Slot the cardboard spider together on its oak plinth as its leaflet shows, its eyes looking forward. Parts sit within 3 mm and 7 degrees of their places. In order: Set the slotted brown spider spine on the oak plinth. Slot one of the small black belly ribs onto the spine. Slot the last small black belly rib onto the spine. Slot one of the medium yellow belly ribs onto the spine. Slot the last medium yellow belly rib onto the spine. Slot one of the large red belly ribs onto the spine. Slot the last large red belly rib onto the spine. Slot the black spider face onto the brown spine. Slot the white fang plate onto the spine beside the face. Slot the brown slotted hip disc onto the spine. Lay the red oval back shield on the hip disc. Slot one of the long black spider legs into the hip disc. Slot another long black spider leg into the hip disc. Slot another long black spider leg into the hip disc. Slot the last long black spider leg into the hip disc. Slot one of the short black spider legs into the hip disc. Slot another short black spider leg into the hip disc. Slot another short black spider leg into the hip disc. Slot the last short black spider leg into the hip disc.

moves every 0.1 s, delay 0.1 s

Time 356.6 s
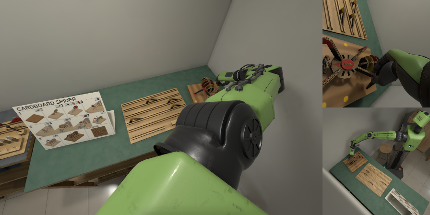C559 R601662395518594529415501552002t515537625i523554625m506552625r490543556e583577320 E448558

R499500500
hold
R500499500499500499500
R499499500498500498500
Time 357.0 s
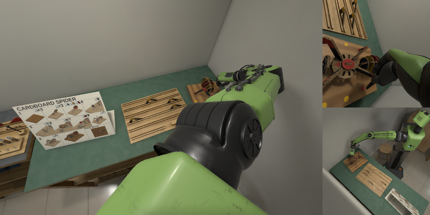C559 R601663395519594529415501552002t515537625i523554625m506552625r490543556e583578320 E448558

R499499500
hold
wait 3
R500499499
R501499499
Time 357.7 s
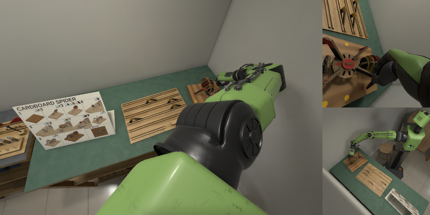C559 R601662395520594527415503552002t515537625i523554625m506552625r490543556e583576321 E448558

hold
hold
R499500500
R498500500500500499500
hold
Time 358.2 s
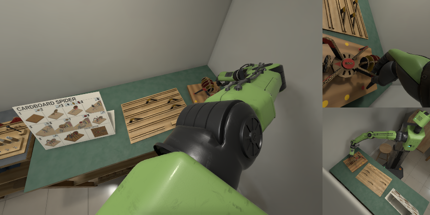C559 R602662395520594527415503552002t515537625i523554625m506552625r490543556e583576321 E448558

R499499500
hold
hold
R500500499
R500504499e500504500
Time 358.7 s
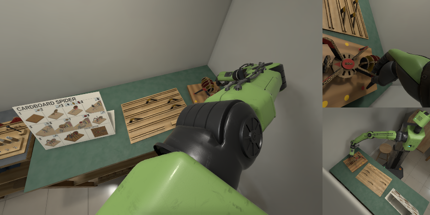C559 R601662395521594527415504552002t515537625i523554625m506552625r490543556e583576321 E448558

R500510499500500500500e500510500
R500514500e500514501
R500510501e500511501
hold
